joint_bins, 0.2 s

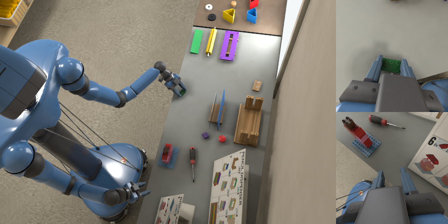R joints -3 -2 122 32 -89 -43, 488 -80 117, 41 54 -73, 80 -60 1, 42. L joints 61 16 82 39 -87 -74, 441 575 18, 62 -16 -76, -26 -97 -1, 47. Torso joints 616. Base. Camera 937 -318 1779, -27 37 -89, 92 36 -13

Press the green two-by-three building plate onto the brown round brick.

128 128 128 128 128 128 113 128 128 128 128 128 128 100 128 128 128 128
